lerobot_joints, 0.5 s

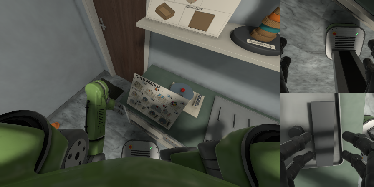R joints 80 -27 53 83 127 139 -97, 137 -524 60, 0 0 -100, -81 59 0, 48, tips 18 -32 147, 18 32 147, -18 32 146, -18 -32 146. L joints 3 -64 90 91 109 160 -164, 324 212 180, 0 0 -100, 0 -100 0, 126, tips 18 74 147, 18 -74 147, -18 -74 147, -18 74 147. Torso joints 749. Base. Camera 99 3 781, 53 3 -85, 6 -100 0
{"right_j1.pos": 80.2, "right_j2.pos": -27.0, "right_j3.pos": 52.6, "right_j4.pos": 82.8, "right_j5.pos": 127.2, "right_j6.pos": 138.6, "right_j7.pos": -97.0, "right_grip.pos": 38, "right_thumb_x.pos": 18.1, "right_thumb_y.pos": -32.1, "right_thumb_z.pos": 146.6, "right_index_x.pos": 18.4, "right_index_y.pos": 32.1, "right_index_z.pos": 146.9, "right_middle_x.pos": -18.4, "right_middle_y.pos": 32.4, "right_middle_z.pos": 146.3, "right_ring_x.pos": -18.4, "right_ring_y.pos": -32.1, "right_ring_z.pos": 146.3, "left_j1.pos": 3.4, "left_j2.pos": -63.5, "left_j3.pos": 89.8, "left_j4.pos": 90.7, "left_j5.pos": 109.5, "left_j6.pos": 159.9, "left_j7.pos": -163.8, "left_grip.pos": 100, "left_thumb_x.pos": 18.4, "left_thumb_y.pos": 74.0, "left_thumb_z.pos": 146.6, "left_index_x.pos": 18.4, "left_index_y.pos": -74.1, "left_index_z.pos": 146.5, "left_middle_x.pos": -18.4, "left_middle_y.pos": -74.1, "left_middle_z.pos": 146.5, "left_ring_x.pos": -18.4, "left_ring_y.pos": 74.1, "left_ring_z.pos": 146.5, "t1.pos": 749.2, "forward.pos": 0.0, "left.pos": 0.0, "turn_left.pos": 0.0}

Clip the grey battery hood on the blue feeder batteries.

{"right_j1.pos": 79.6, "right_j2.pos": -25.7, "right_j3.pos": 51.0, "right_j4.pos": 82.4, "right_j5.pos": 128.1, "right_j6.pos": 137.2, "right_j7.pos": -94.9, "right_grip.pos": 9, "right_thumb_x.pos": 18.1, "right_thumb_y.pos": -12.4, "right_thumb_z.pos": 144.1, "right_index_x.pos": 18.4, "right_index_y.pos": 9.5, "right_index_z.pos": 143.0, "right_middle_x.pos": -18.4, "right_middle_y.pos": 11.1, "right_middle_z.pos": 143.4, "right_ring_x.pos": -18.4, "right_ring_y.pos": -10.8, "right_ring_z.pos": 143.4, "left_j1.pos": 3.4, "left_j2.pos": -63.5, "left_j3.pos": 89.8, "left_j4.pos": 90.7, "left_j5.pos": 109.5, "left_j6.pos": 159.9, "left_j7.pos": -163.9, "left_grip.pos": 100, "left_thumb_x.pos": 18.4, "left_thumb_y.pos": 74.0, "left_thumb_z.pos": 146.6, "left_index_x.pos": 18.4, "left_index_y.pos": -74.1, "left_index_z.pos": 146.5, "left_middle_x.pos": -18.4, "left_middle_y.pos": -74.1, "left_middle_z.pos": 146.5, "left_ring_x.pos": -18.4, "left_ring_y.pos": 74.1, "left_ring_z.pos": 146.5, "t1.pos": 749.2, "forward.pos": 0.0, "left.pos": 0.0, "turn_left.pos": 0.0}
